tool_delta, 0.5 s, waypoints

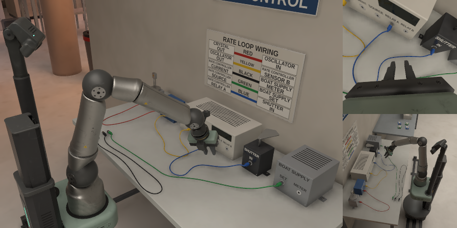R 155 746 1116, 34 87 35, 90 -20 -38, 25. Base. Camera 846, 0 46 89, 100 0 0

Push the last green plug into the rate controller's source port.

R547316484529508464500 B500500500
